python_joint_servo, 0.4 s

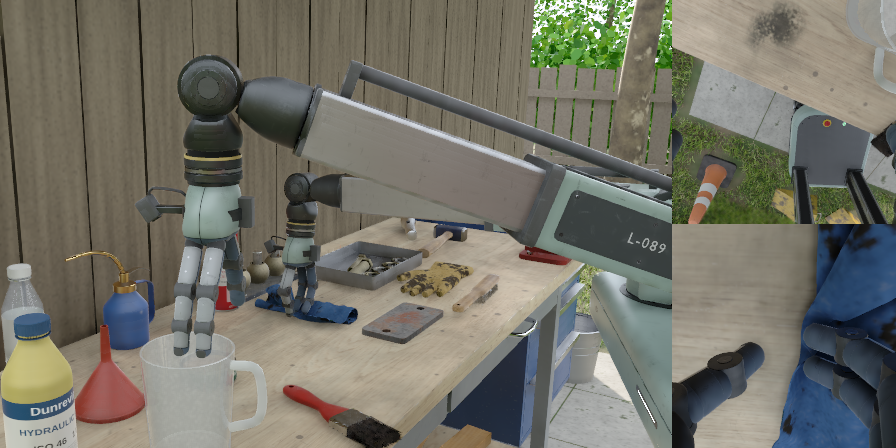R joints 18 88 265 7 -88 89, 710 -352 30, 3 12 -99, -30 -95 -12, 24, tips 0 -21 145, 12 20 146, -12 20 147. L joints 14 109 227 0 -109 76, 645 316 260, 0 0 -100, 0 -100 0, 126, tips 0 75 145, 12 -74 147, -12 -74 147. Torso joints 687. Camera 395 1030 540, 16 -96 -23, -99 -17 2
right.servo_j([0.312, 1.537, 0.265, 0.123, -1.540, 1.562])
right.gripper.move(0.024)
right.move_thumb(0.000, -0.021, 0.145)
right.move_index(0.012, 0.020, 0.146)
right.move_middle(-0.012, 0.020, 0.147)
left.servo_j([0.241, 1.899, 0.227, -0.001, -1.898, 1.330])
left.gripper.move(0.126)
left.move_thumb(0.000, 0.075, 0.145)
left.move_index(0.012, -0.074, 0.147)
left.move_middle(-0.012, -0.074, 0.147)
torso.move(0.687)

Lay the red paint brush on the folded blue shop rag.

right.servo_j([0.308, 1.539, 0.265, 0.124, -1.542, 1.567])
right.move_index(0.012, 0.021, 0.146)
right.move_middle(-0.012, 0.021, 0.147)
